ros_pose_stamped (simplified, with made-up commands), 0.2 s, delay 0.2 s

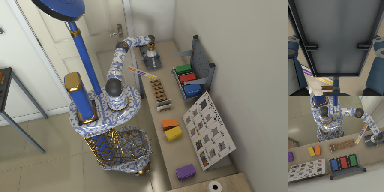R 460 460 821, 0 -1 -100, 83 -56 1, 142, tips 0 -91 140, 77 46 140, -71 42 143. Base. Camera 56 -964 2217, 12 60 -79, 95 -29 -8
pose: {position: {x: 0.4600, y: 0.4595, z: 0.8207}, orientation: {x: 0.883, y: 0.469, z: -0.001, w: 0.005}}
gripper: {position: 0.1421}
thumb: {thumb_x: 0.0000, thumb_y: -0.0906, thumb_z: 0.1404}
index: {index_x: 0.0775, index_y: 0.0457, index_z: 0.1400}
middle: {middle_x: -0.0709, middle_y: 0.0420, middle_z: 0.1430}
base: {forward: 0.0000, left: 0.0000, turn_left: 0.000}

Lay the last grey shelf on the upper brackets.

pose: {position: {x: 0.4600, y: 0.4601, z: 0.8316}, orientation: {x: 0.883, y: 0.469, z: 0.004, w: -0.004}}
thumb: {thumb_x: 0.0020, thumb_y: -0.0541, thumb_z: 0.1494}
index: {index_x: 0.0405, index_y: 0.0032, index_z: 0.1470}
middle: {middle_x: -0.0545, middle_y: 0.0315, middle_z: 0.1480}
base: {forward: 0.0002, left: 0.0001, turn_left: 0.000}
